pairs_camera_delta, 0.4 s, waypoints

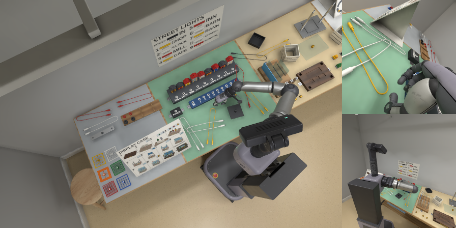R 325 -60 1666, 4 45 89, -97 21 -7, 10, tips 14 23 91, 15 56 92, 5 36 63, -8 34 56. Base. Camera 1687, -9 -27 -96

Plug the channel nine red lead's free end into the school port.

position x=+178 y=-30 z=+30 rotation rx=-20.0 ry=+10.0 rz=-0.1 grip=+1 thumb thumb_x=+0 thumb_y=+0 thumb_z=+0 index index_x=+0 index_y=+0 index_z=+0 middle middle_x=+0 middle_y=+1 middle_z=+0 ring ring_x=+0 ring_y=+0 ring_z=+0 | base forward=+0 left=+0 turn_left=+0.0
